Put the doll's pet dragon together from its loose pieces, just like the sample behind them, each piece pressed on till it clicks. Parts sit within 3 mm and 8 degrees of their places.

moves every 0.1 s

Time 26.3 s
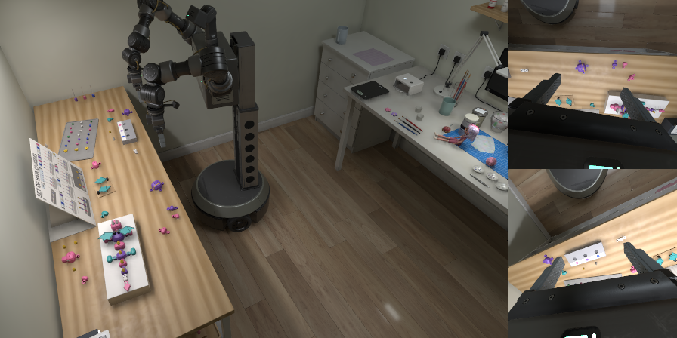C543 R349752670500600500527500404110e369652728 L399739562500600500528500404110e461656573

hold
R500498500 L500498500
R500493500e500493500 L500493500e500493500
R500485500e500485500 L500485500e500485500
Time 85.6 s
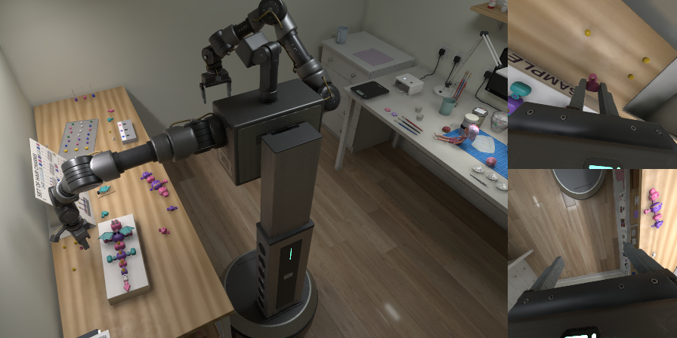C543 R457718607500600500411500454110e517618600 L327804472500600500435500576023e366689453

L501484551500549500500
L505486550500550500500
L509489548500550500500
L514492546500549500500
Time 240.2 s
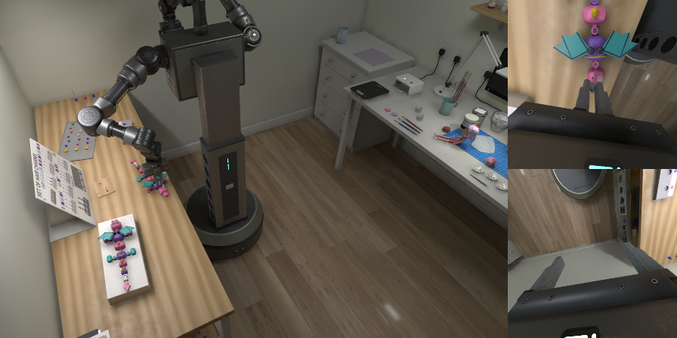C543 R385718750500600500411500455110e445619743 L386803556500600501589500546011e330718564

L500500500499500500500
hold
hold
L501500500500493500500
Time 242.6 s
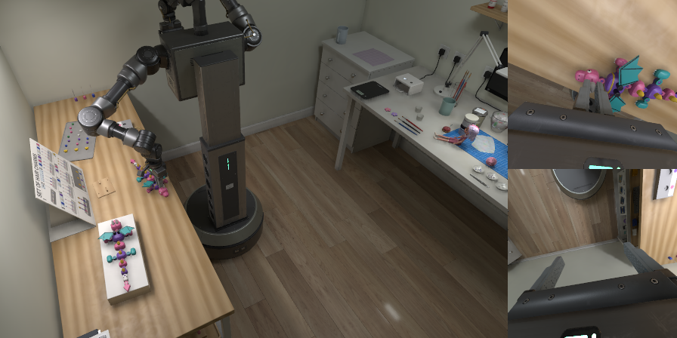C543 R384718751500600500411500455110e445619743 L387807556500600500433500574011e330718563

L500509499
L500506500
L500504500
L500503500
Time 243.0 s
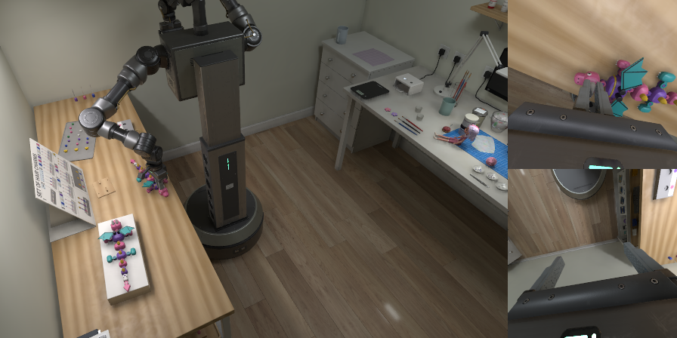C543 R384718751500600500411500455110e445618743 L387809556500600500433500574011e331719563

L500504500
L500505501
L501506501
L501506500
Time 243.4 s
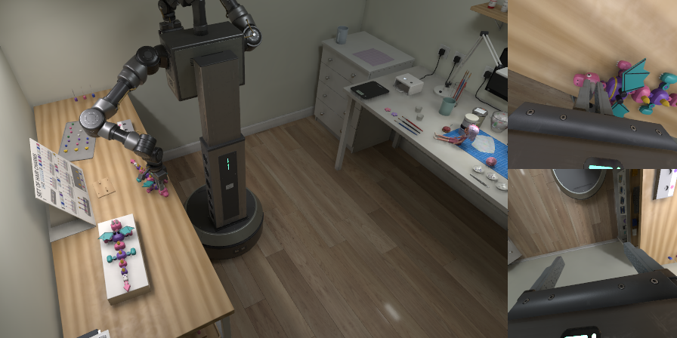C543 R384718751500600500411500455110e445618743 L386811556500600500433500574011e331720563

L500506500
hold
L500504500
L500501500
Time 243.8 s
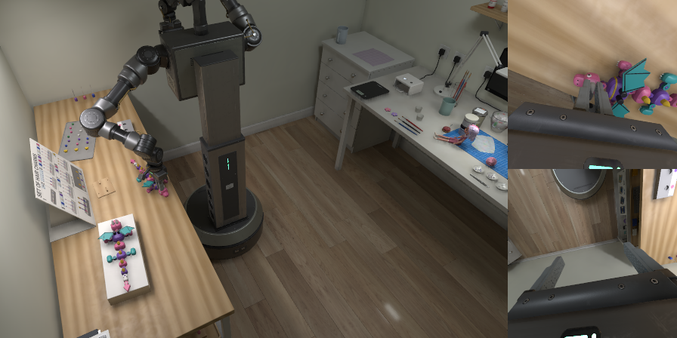C543 R385718751500600500411500455110e445619743 L387811556500600500433500574011e331720564

L500498500
L500496500
hold
hold
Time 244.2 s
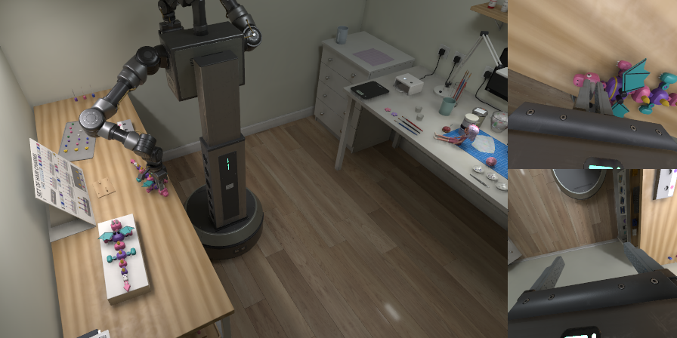C543 R384718751500600500411500455110e445619742 L386811556500600500433500574011e331719563

hold
hold
L501501500
L501503500
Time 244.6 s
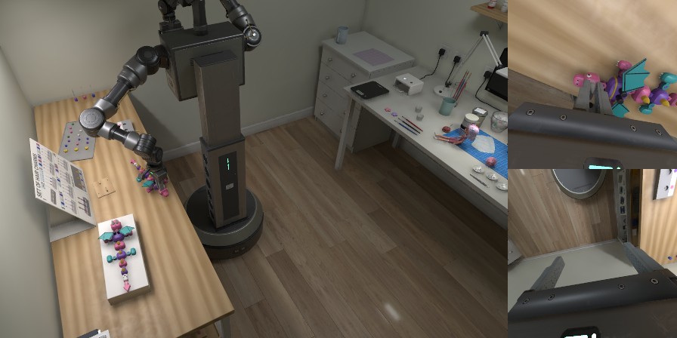C543 R384718751500600500411500455110e445618743 L387811556500600500433500574011e331719563

hold
L500501500500499500510
L500500500500499500509
L500500500500500500500
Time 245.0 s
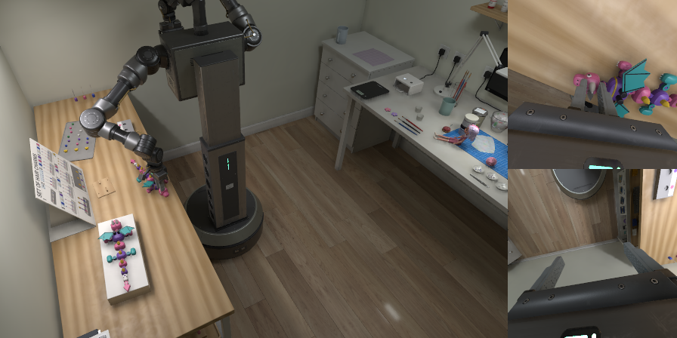C543 R384718751500600500411500455110e445618743 L387811556500600500432500573021e331720563

L500500500
L500498500
L500490500
L498480500
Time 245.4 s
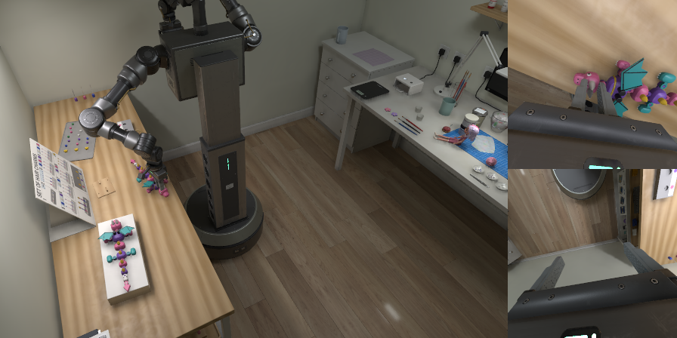C543 R384718751500600500411500455110e445619743 L387809556500600500432500574020e331719563

L490473496
L479471491
L471470488
L466469487
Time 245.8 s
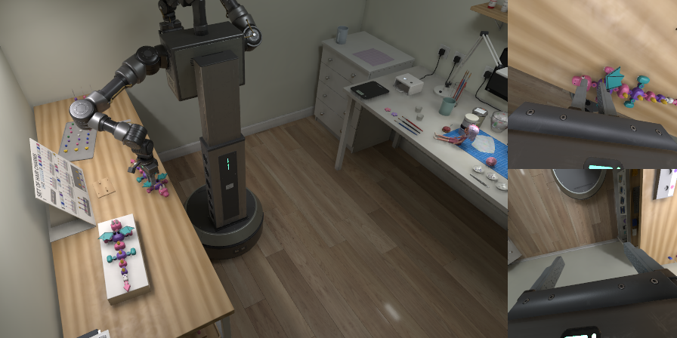C543 R384718751500600500411500455110e445619743 L377796552500600500432500574020e323710565

L465467489
L466466492500500500540
L468469494
L471474495e480485517
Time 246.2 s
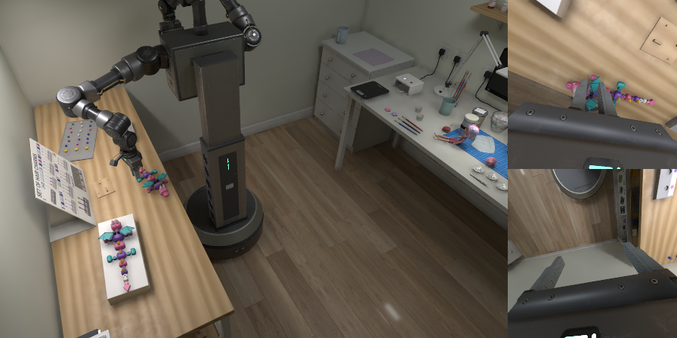C543 R384718751500600500411500455110e445618743 L363783549500600499432501574027e312699572

L478482496e487494513
L484488497e491495509
L492494498
hold
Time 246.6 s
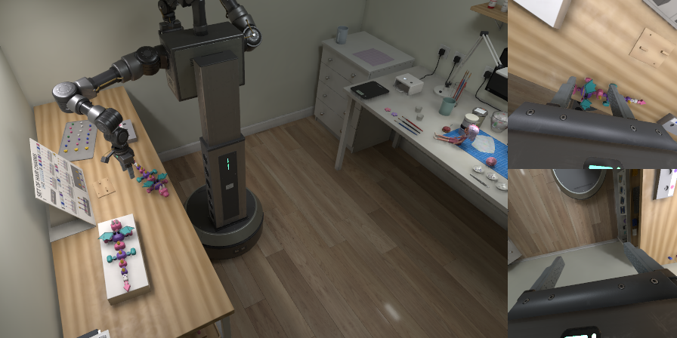C543 R384718751500600500411500455110e445619742 L357778548500600500432500574060e307697577

hold
hold
hold
hold
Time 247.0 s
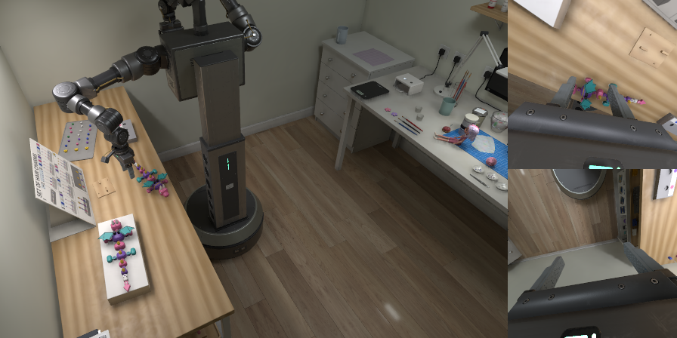C543 R384718751500600500411500455110e445619742 L358779548500600500432500574060e307697576

hold
hold
hold
hold
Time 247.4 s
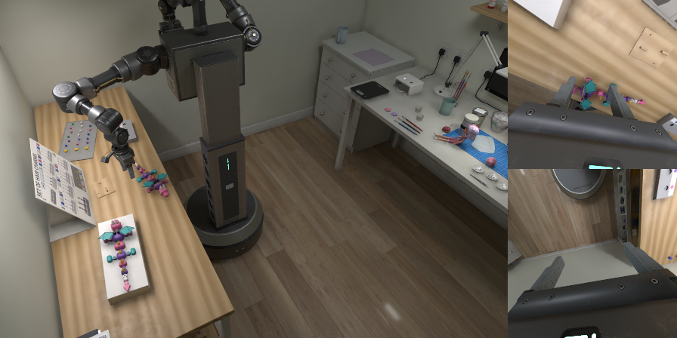C543 R384718751500600500411500455110e445619742 L358779548500600500432500574060e307697576

done
